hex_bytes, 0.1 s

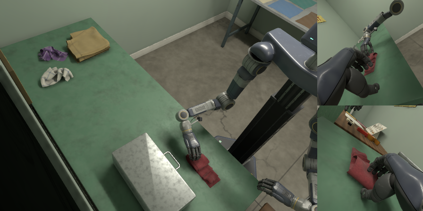R 328 1212 551, 17 88 -44, 32 -47 -82, 46, tips 16 18 124, 21 78 126, 4 79 125, -13 79 122, -28 81 110. L 647 1118 343, -34 88 33, 63 47 -62, 45, tips 15 -17 124, 21 -77 125, 4 -77 125, -13 -77 121, -28 -79 109. Base. Camera 2041, 8 80 59, 100 -10 0

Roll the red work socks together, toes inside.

8028038028008008007E98008008008027F28008007F2800800800800800800800800800800800800800875800800800800800800800800800800800800800800800800800800
